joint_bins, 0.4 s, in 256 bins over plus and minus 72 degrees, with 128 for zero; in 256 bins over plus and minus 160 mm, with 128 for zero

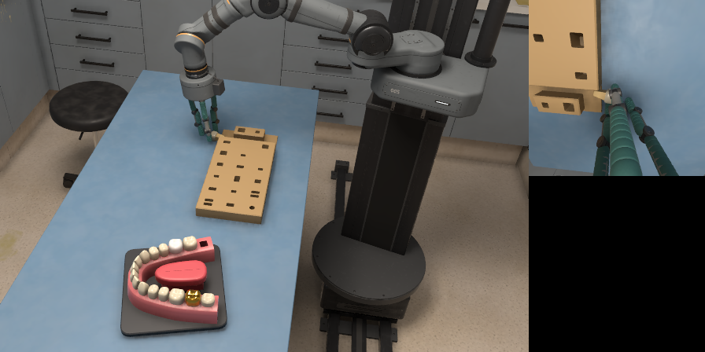R joints 50 16 64 67 -17 67 -146, 338 -510 873, -5 14 -99, 87 -48 -11, 33. Torso joints 823. Base. Camera 1566 132 1869, -72 -27 -64, -39 92 5

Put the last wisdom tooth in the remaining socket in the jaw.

128 128 126 129 127 130 127 56 128 128 128 128
